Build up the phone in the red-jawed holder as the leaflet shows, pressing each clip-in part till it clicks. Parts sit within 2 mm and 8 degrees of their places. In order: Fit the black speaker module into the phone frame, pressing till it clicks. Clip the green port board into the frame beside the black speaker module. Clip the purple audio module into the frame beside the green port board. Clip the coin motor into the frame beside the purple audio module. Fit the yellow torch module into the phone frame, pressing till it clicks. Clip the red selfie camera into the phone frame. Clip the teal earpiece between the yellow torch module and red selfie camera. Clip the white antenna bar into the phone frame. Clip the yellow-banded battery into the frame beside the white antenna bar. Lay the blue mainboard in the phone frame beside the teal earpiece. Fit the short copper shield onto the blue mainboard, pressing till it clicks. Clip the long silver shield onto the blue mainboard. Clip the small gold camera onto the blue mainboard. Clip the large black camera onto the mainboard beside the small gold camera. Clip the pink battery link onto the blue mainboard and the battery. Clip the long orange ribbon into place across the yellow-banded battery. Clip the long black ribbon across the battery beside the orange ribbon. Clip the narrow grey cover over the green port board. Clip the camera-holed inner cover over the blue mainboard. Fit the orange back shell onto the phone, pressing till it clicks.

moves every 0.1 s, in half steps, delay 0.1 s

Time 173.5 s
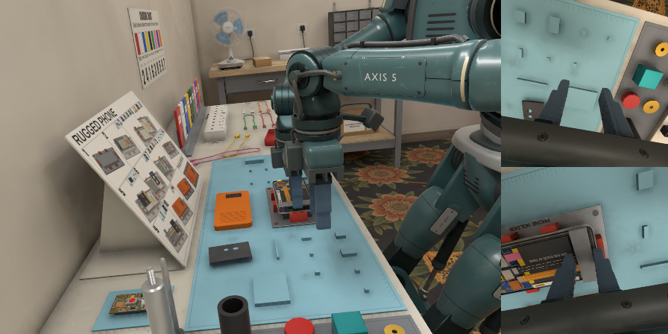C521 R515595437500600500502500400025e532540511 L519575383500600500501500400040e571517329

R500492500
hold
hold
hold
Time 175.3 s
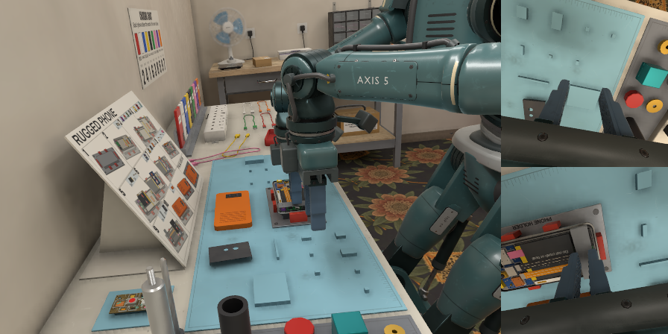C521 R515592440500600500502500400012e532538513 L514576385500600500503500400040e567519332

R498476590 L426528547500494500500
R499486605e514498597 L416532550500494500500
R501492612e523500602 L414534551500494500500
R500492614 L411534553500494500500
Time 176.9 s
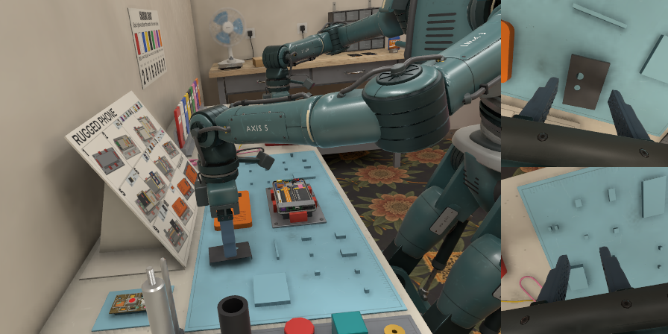C521 R516583524501600500502500400040e566523579 L480596405500600500512500401066e540529362

R499500502
hold
L500502500
L500512500
L500522500
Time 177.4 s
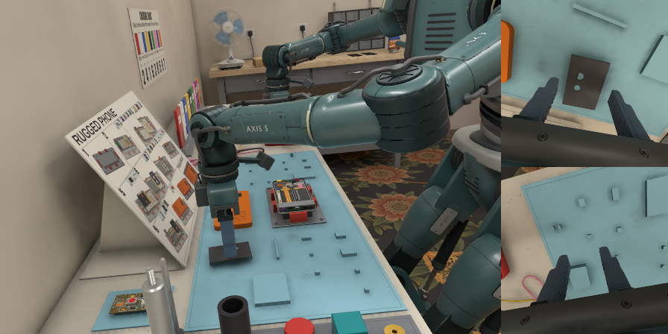C521 R515583525501600500502500400040e566523579 L480597405500600500512500401066e540530362

L500520500
L500514500
hold
hold
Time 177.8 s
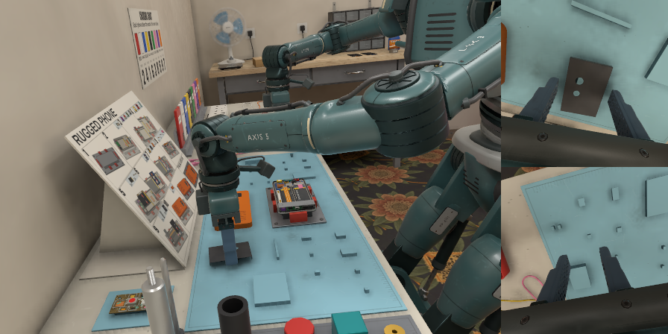C521 R515583525501600500502500400040e566523579 L480600405500600500512500401066e541531363

L500500500498500499482
hold
hold
hold
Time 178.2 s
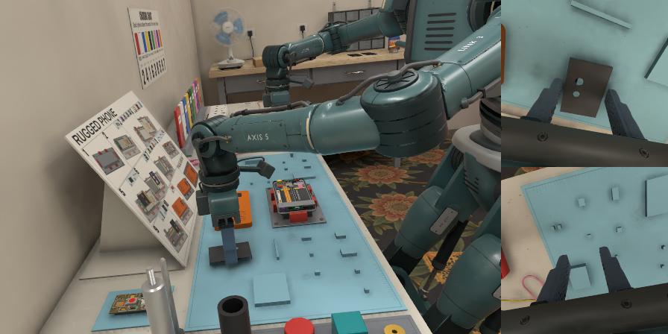C521 R515583525501600500502500400040e566523579 L480600405501600499512499401051e540531363

hold
hold
L499490502
L501478503
L506458513
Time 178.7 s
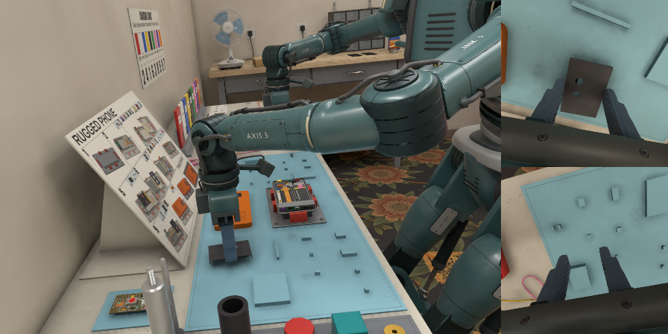C521 R515583525501600500502500400040e566523579 L480598406501600499512499401051e540531363

L516444528500502500500
L533458559500504500500
L548484585500504500500
L554498598500504500500e486506531
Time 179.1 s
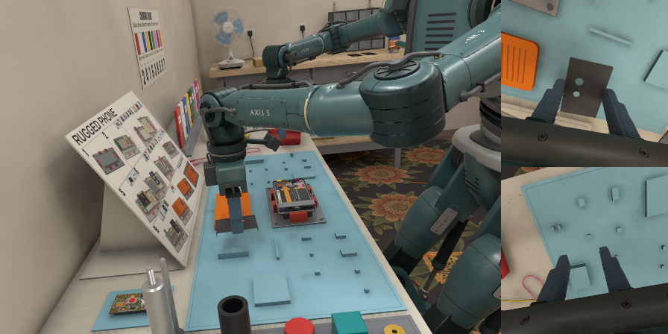C521 R515583525501600500502500400040e566523579 L486590415500600499510499401051e540528363

L554502598500506500500e484504537
L554500598
L554500598500504500500
L554500598503506499500
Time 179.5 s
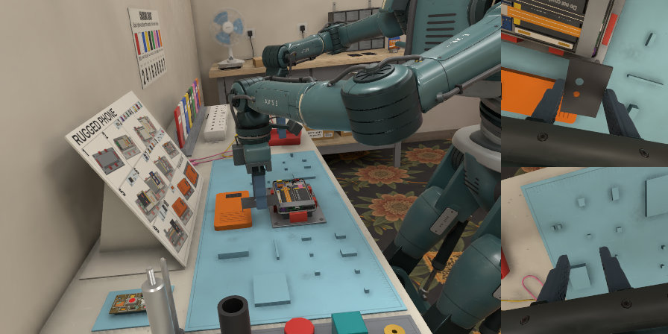C521 R515583525501600500502500400040e566523579 L498590436500600499507499400051e536530371

L554500598503506499500
L554502598500504500500
L553502593500504500500
L540508570e494504555
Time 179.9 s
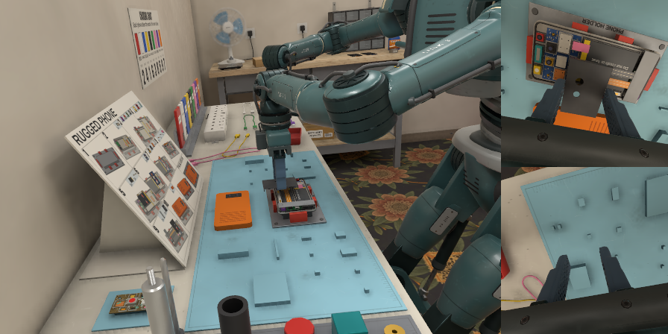C521 R515583525501600500502500400040e566523579 L511590460500600500503500400051e533534389

L525514544500502500500
L510510520
L504504508
hold
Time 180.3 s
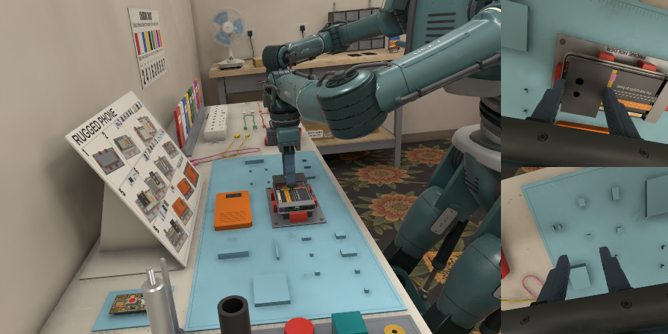C521 R515583525501600500502500400040e566523579 L514592466500600499502499400051e533534394

hold
L500504500
L500508500
L500510500
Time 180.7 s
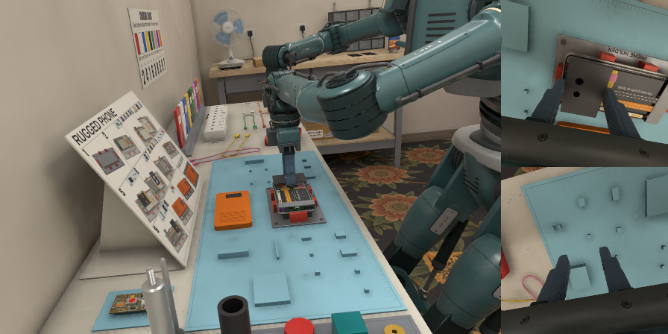C521 R515583525501600500502500400040e566523579 L514593466500600500502500400051e533535394

L500508500
L500506500
L500504500500500500504
hold
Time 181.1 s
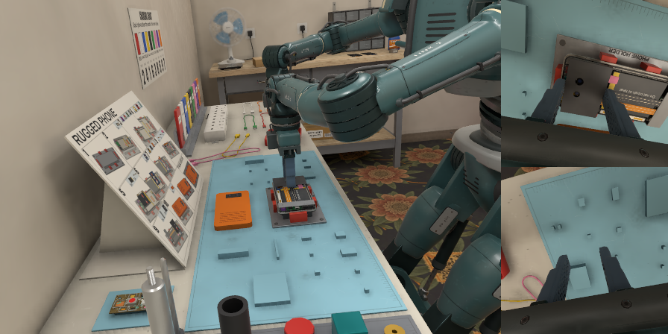C521 R515583525501600500502500400040e566523579 L514594466500600500502500400051e533535394

hold
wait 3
L500496500
L500490500500500500486
hold
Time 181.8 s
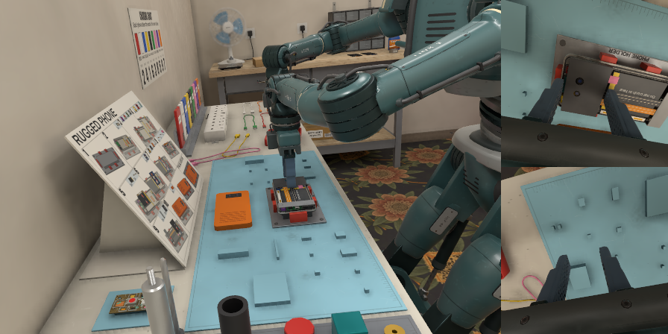C521 R515583525501600500502500400040e566523579 L514593466500600500502500400053e533535394

hold
hold
hold
L500502500
L500504500
